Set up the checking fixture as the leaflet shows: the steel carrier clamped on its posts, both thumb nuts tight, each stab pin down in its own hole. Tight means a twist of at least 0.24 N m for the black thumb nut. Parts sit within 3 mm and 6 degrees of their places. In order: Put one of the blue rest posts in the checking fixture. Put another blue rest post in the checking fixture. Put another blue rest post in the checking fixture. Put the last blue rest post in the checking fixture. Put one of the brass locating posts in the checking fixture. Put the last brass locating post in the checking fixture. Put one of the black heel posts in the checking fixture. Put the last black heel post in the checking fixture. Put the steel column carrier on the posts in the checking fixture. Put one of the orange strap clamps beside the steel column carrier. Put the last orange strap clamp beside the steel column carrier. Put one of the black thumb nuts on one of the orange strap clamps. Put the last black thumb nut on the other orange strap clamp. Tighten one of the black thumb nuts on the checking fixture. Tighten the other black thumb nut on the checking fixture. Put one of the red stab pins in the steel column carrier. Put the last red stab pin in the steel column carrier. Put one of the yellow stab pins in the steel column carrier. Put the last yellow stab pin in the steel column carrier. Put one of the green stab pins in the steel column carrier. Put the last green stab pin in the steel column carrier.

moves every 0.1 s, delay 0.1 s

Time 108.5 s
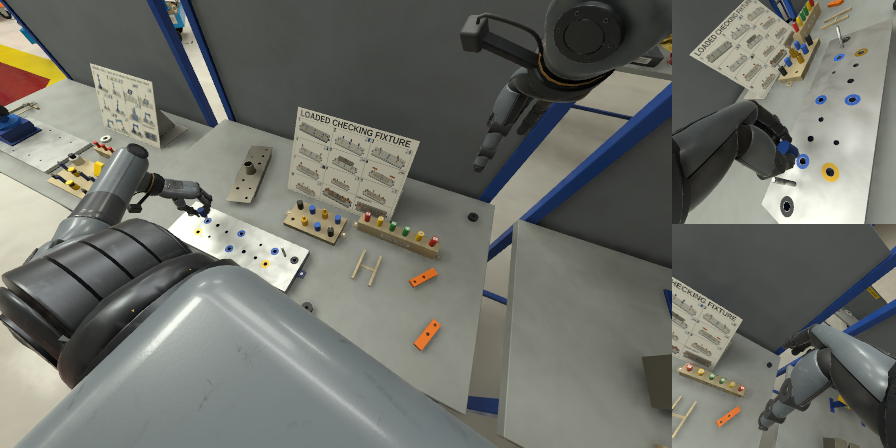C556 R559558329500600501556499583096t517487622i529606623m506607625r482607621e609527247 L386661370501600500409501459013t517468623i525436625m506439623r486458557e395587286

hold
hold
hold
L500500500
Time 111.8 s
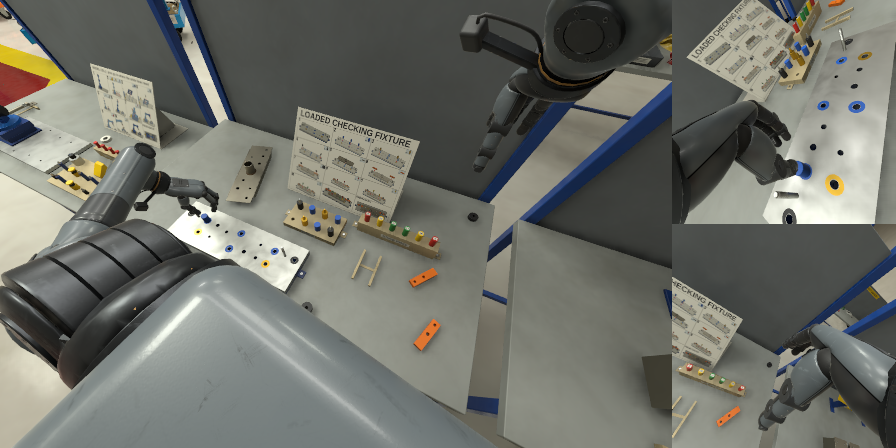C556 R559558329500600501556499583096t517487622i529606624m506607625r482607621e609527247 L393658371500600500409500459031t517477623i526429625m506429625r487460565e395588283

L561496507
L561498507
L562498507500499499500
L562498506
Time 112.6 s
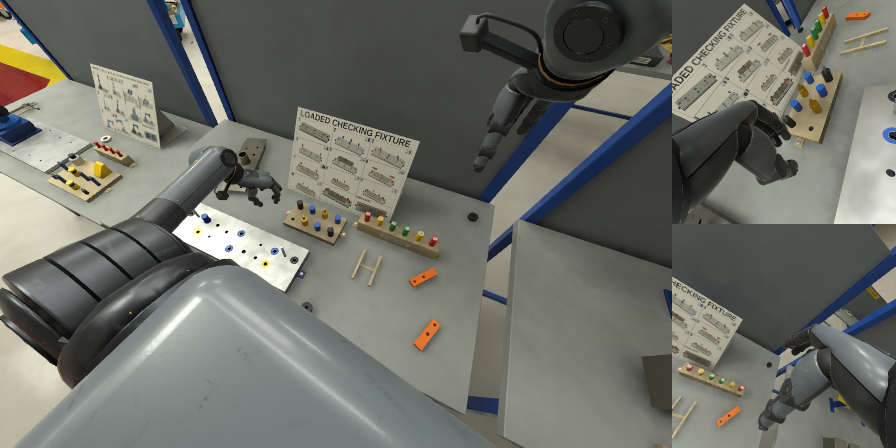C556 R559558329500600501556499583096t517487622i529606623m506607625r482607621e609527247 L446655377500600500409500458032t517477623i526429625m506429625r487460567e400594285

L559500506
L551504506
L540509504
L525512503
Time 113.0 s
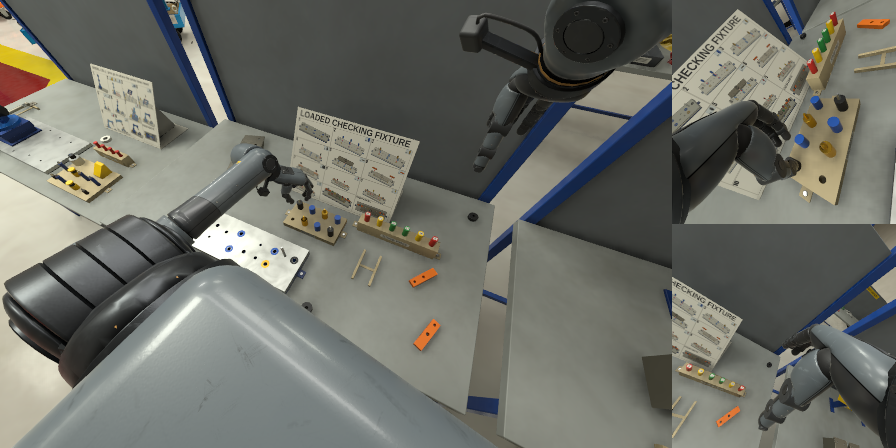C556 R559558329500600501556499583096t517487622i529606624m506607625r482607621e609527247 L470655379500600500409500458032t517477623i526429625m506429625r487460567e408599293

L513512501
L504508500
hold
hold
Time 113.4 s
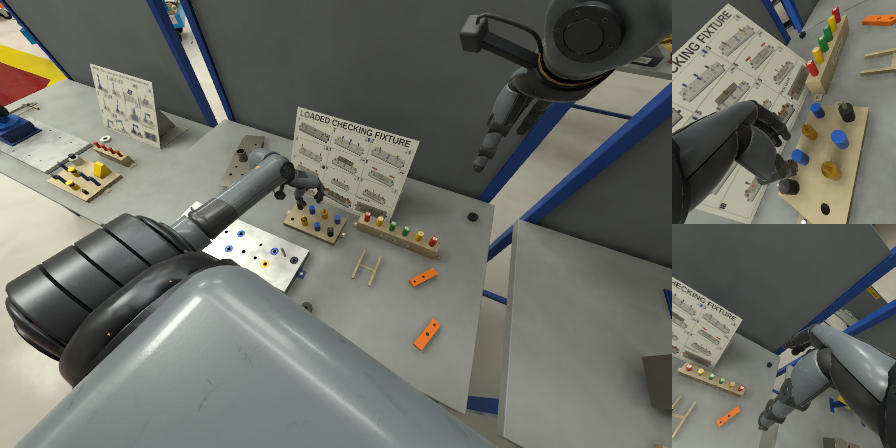C556 R559558329500600501556499583096t517487622i529606623m506607625r482607621e609527247 L478660380500600500409500458032t517477623i526429625m506429625r487460567e413602295

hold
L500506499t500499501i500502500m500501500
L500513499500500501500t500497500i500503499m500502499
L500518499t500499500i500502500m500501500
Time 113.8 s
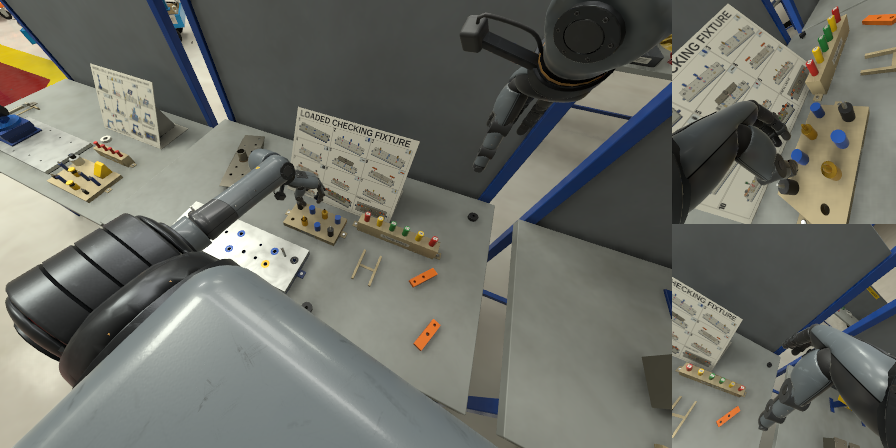C556 R559558329500600501556499583096t517487622i529606623m506607625r482607621e609527247 L478661380501600500409501458031t517477623i526429625m506429625r487460567e413602295

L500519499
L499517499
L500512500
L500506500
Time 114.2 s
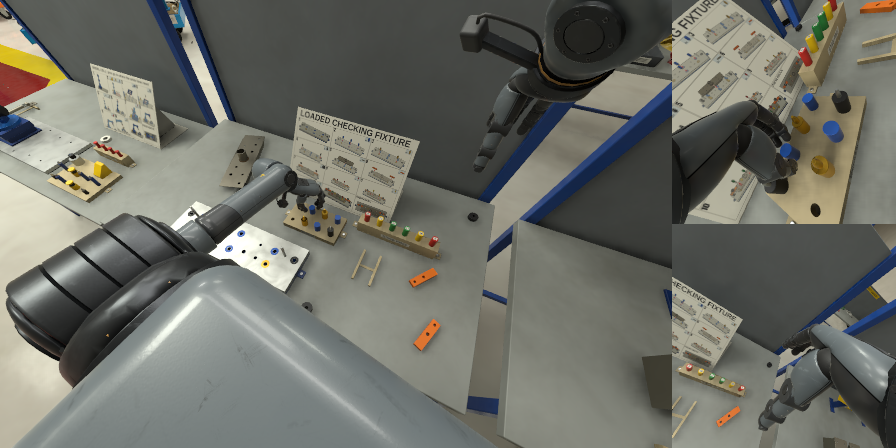C556 R559558329500600501556499583096t517487622i529606623m506607625r482607621e609527247 L478668379500600500409500458029t517476623i526431625m506430625r487460567e415603295

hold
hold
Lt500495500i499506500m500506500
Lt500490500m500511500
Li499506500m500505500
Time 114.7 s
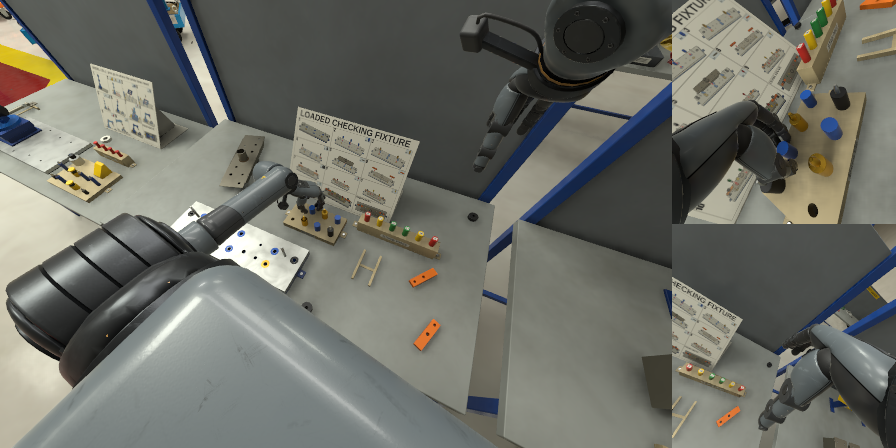C556 R559558329500600501556499583096t517487622i529606623m506607625r482607621e609527247 L478670379500600500409500458027t517475623i525432625m506432625r487460567e415604295

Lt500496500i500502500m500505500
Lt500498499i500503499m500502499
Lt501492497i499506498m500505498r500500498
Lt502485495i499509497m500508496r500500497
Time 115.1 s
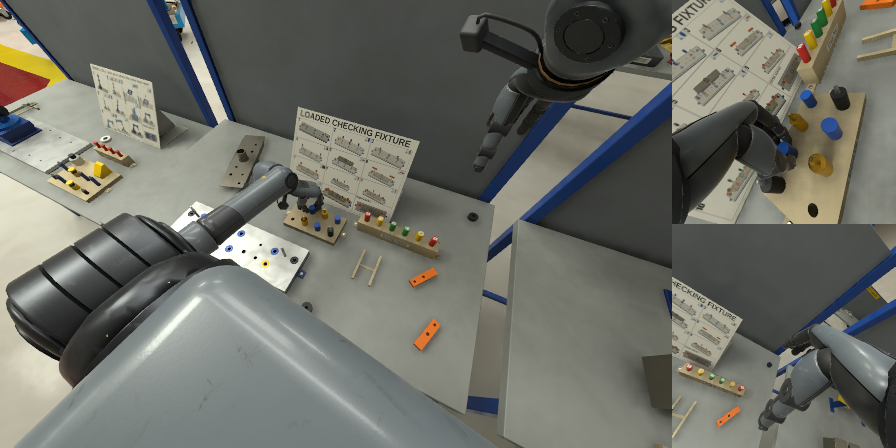C556 R559558329500600501556499583096t517487622i529606624m506607625r482607621e609527247 L478670379500600500409500458016t517470624i525436625m506438625r487460567e415604295

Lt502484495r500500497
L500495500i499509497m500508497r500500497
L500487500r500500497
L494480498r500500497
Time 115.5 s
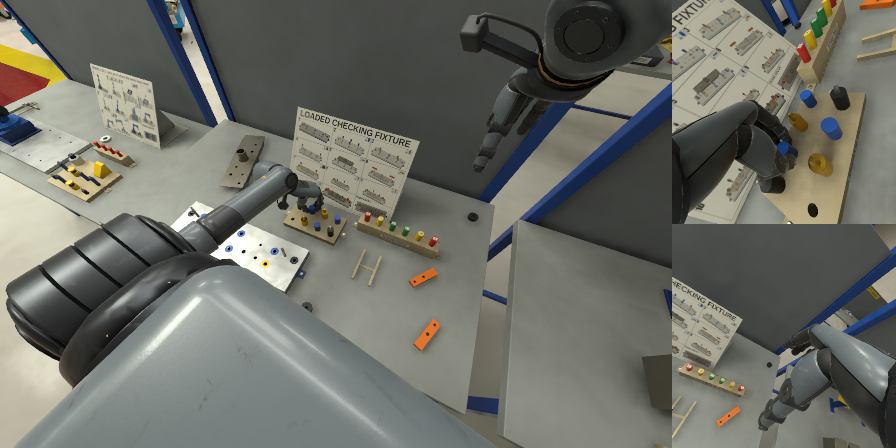C556 R559558329500600501556499583096t517487622i529606624m506607625r482607621e609527247 L478669379500600500409500458014t517469623i525438625m506439624r487460563e415604295

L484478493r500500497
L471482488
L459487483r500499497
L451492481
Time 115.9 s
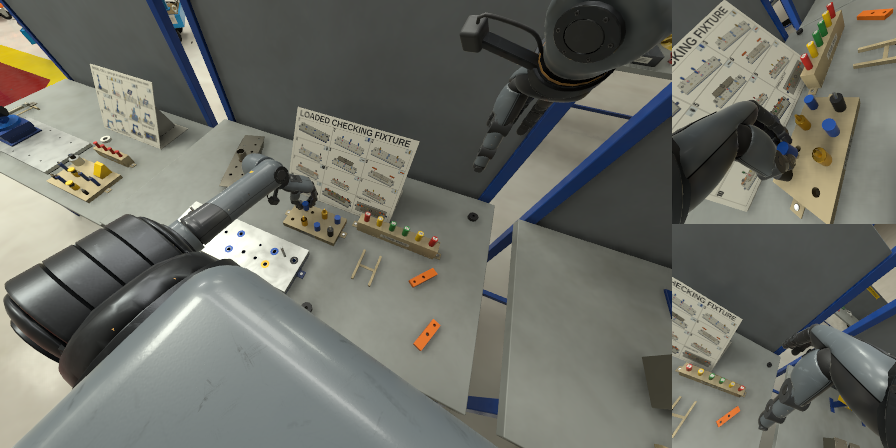C556 R559558329500600501556500583096t517487622i529606623m506607625r482607621e609527247 L471661377500600500409500458014t517469623i525438625m506440624r487460559e408600291

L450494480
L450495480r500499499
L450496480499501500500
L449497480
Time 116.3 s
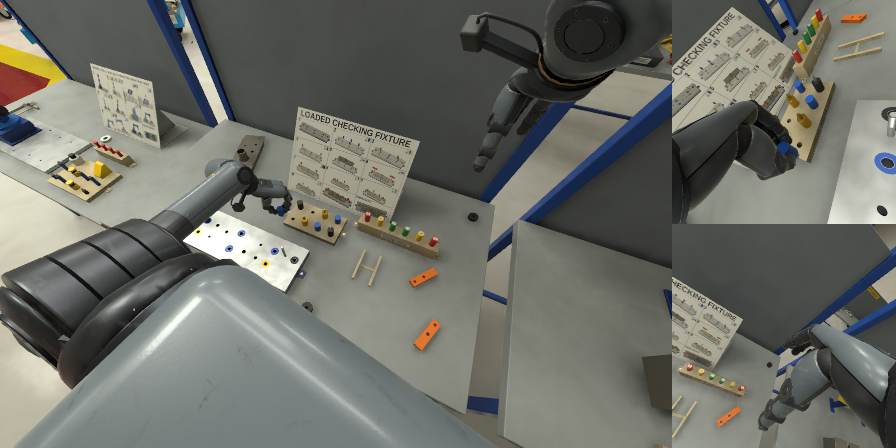C556 R559558329500600501556499583096t517487622i529606624m506607625r482607621e609527247 L450658369500600501409500458014t517469623i525438624m506440624r487458557e398594279

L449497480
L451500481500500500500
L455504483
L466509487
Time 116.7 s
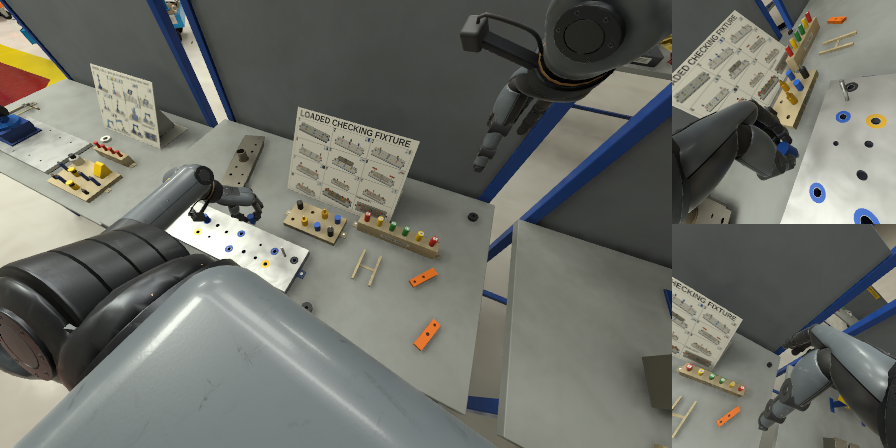C556 R559558329500600501556499583096t517487622i529606623m506607625r482607621e609527247 L428657360500600500409500459014t517469623i525438624m506440624r487458557e393588269

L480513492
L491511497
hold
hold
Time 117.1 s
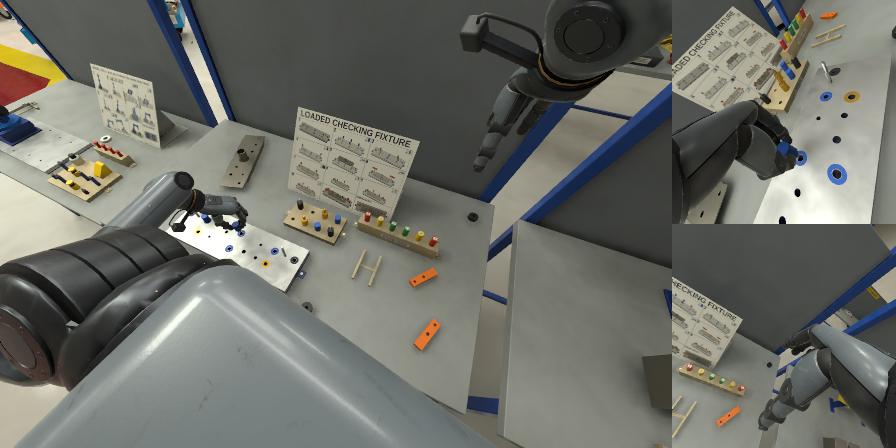C556 R559558329500600501556499583096t517487622i529606624m506607625r482607621e609527247 L418662357500600500409500459014t517469623i525438624m506440624r487458557e393588266

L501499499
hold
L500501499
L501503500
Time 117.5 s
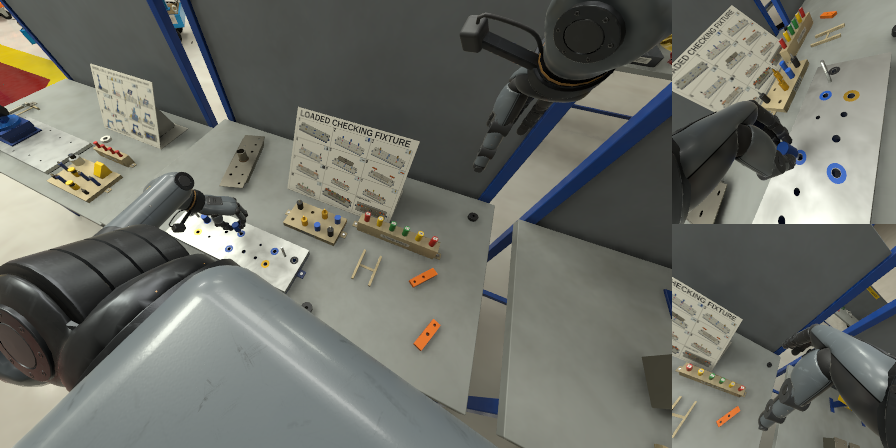C556 R559558329500600501556499583096t517487622i529606624m506607625r482607621e609527247 L418662357500600500409500459014t517469623i525438624m506440624r487458557e393588266

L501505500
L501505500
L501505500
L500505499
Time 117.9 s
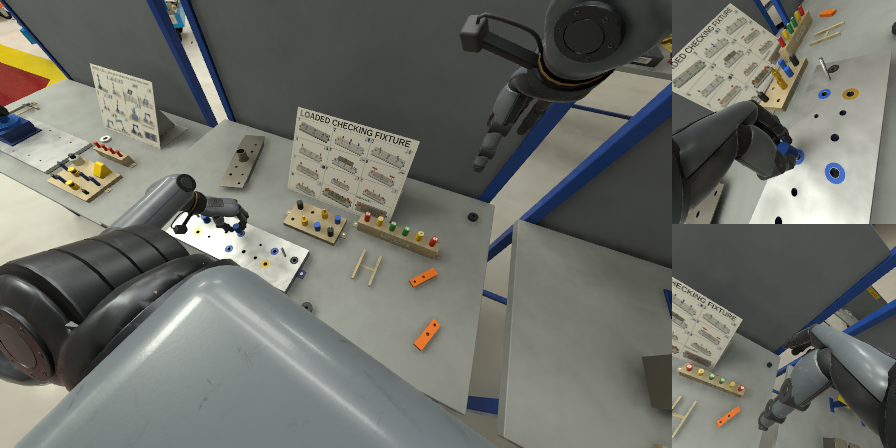C556 R559558329500600501556499583096t517487622i529606623m506607625r482607621e609527247 L418664356500600500409500459014t517469623i525438624m506440624r487458557e393589266

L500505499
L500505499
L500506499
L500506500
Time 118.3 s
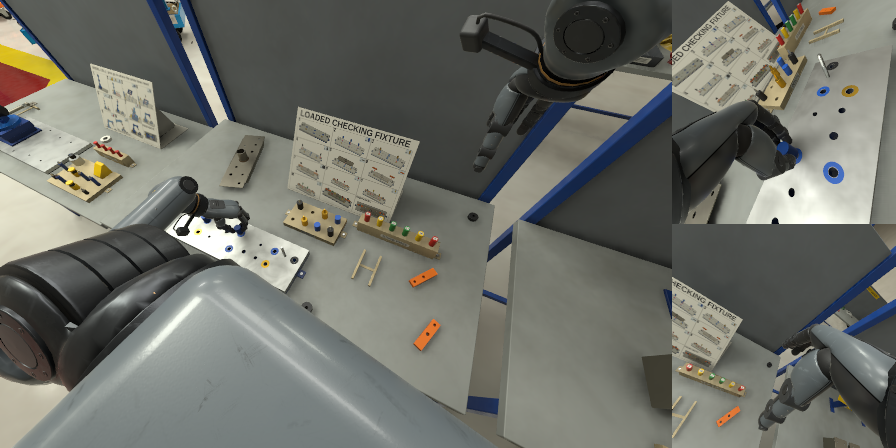C556 R559558329500600501556499583096t517487622i529606624m506607625r482607621e609527247 L418666356500600500409500459014t517469623i525438624m506440624r487458557e394589266

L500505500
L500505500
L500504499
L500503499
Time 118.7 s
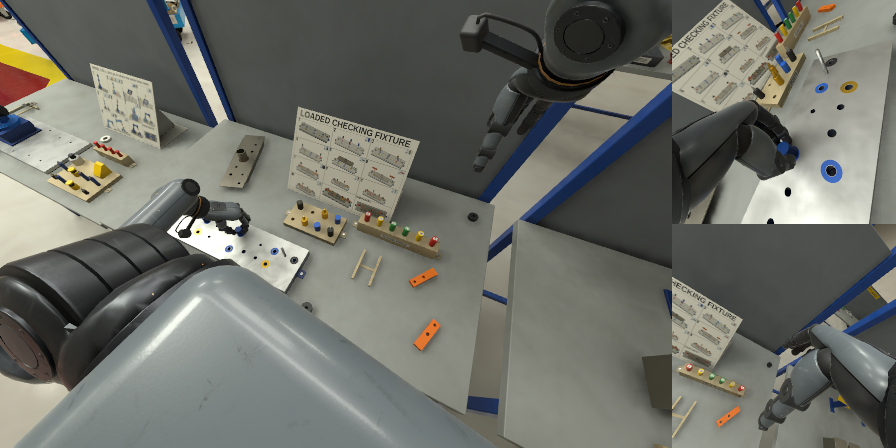C556 R559558329500600501556499583096t517487622i529606623m506607625r482607621e609527247 L418669356500600500409500459014t517469623i525438624m506440624r487458557e394591267

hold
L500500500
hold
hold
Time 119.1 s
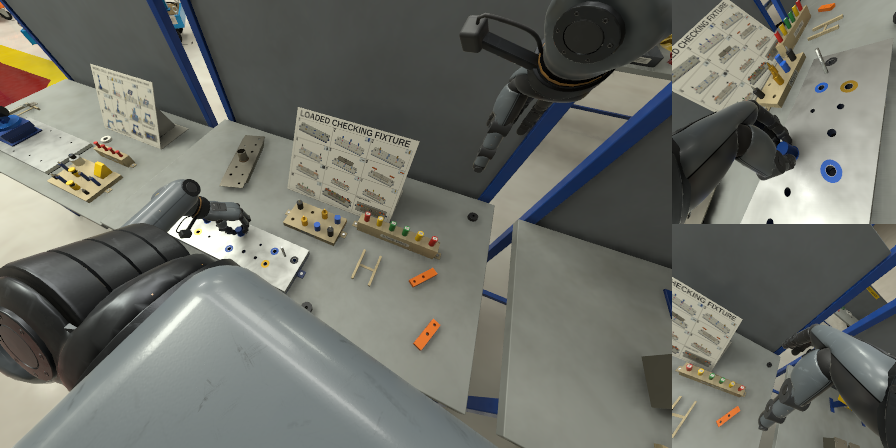C556 R559558329500600501556499583096t517487622i529606623m506607625r482607621e609527247 L418669357500600500409500459014t517469623i525438624m506440624r487458557e394591267

hold
Lt501484495r500499500
hold
Lt501487496i499507498m500506497
L500500499t500494499i500503499m500503499
Lt500501500i500499500m500499500r500501500
L500499499i500499500
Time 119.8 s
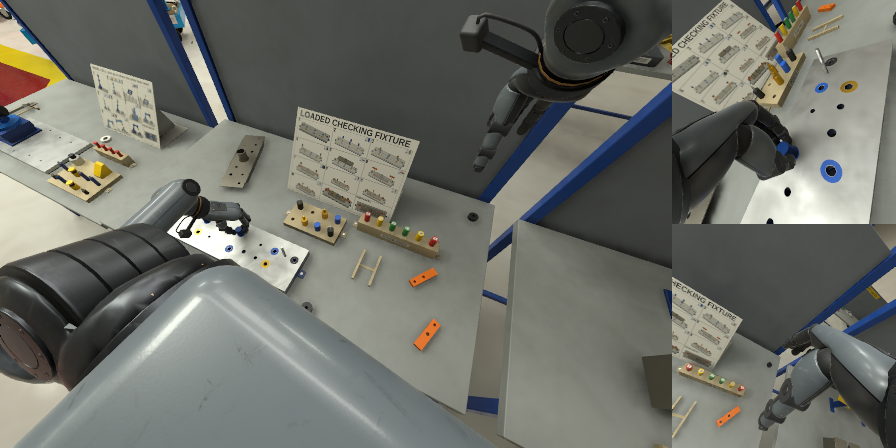C556 R559558329500600501556499583096t517487622i529606623m506607625r482607621e609527247 L418669356500600500409500459014t517469623i525438625m506439624r486457557e394591267

Lt500502500i500498500m500498500
L500498500t500502500i500498500m500498500
L500497500t500504500i500496500m500495500
L500491500t500506500i501494500m500491500r500501505
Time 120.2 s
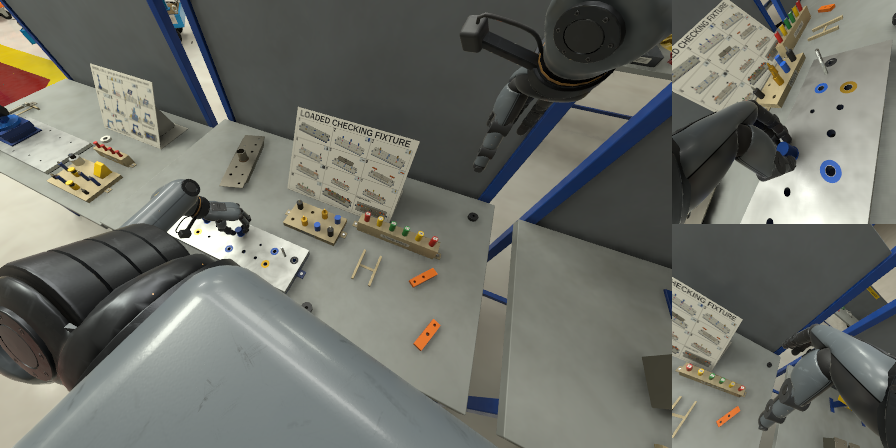C556 R559558329500600501556499583096t517487622i529606623m506607625r482607621e609527247 L418668356500600500409500459019t516471623i525435625m506437625r487458557e394590267

L501484500m500493500
L509480501r500500506
L520480501r500501505
L535483503r500501504
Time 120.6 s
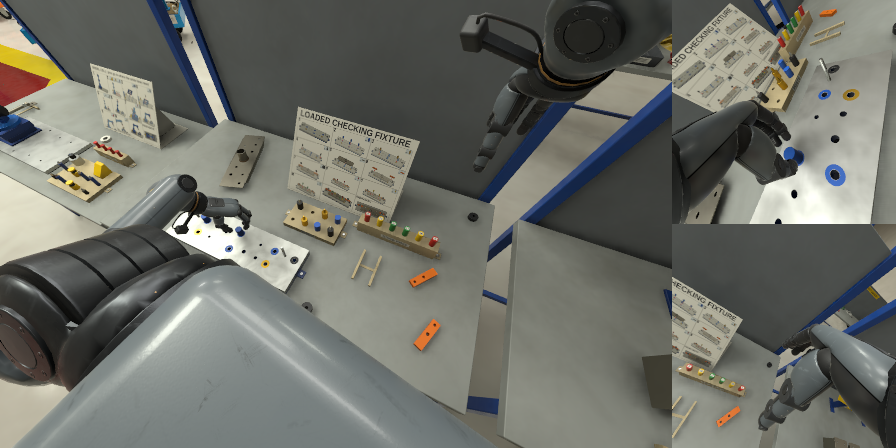C556 R559558329500600501556499583096t517487622i529606623m506607625r482607621e609527247 L419663356500600500409500459032t516477623i526429625m506429625r487459562e393588265

L548488504r500501503
L554493504
L555495504
L555496504
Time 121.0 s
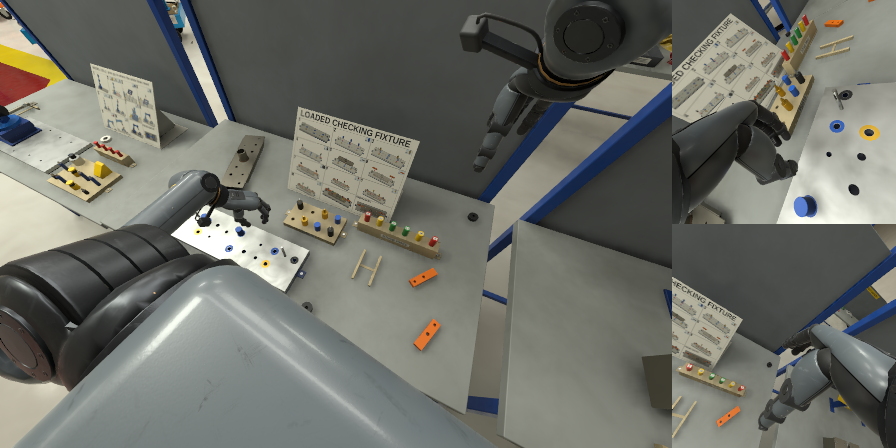C556 R559558329500600501556499583096t517487622i529606623m506607625r482607621e609527247 L438657358500600500409500459032t516477623i526429625m506428625r487460566e394589268

L556495504
L556496504
L555497504
L552501504
